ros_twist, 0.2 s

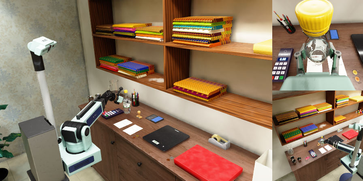R 656 260 221, 86 1 -50, 1 -100 0, 61. Base. Camera -395 -1287 1028, 56 75 -35, 79 -61 -6

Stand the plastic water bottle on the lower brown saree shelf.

twist: {linear: {x: 0.039, y: -0.250, z: 0.118}, angular: {x: 0.01, y: 0.03, z: -0.20}}
gripper: {position: 0.058}
cmd_vel: {linear: {x: 0.000, y: 0.000}, angular: {z: 0.00}}
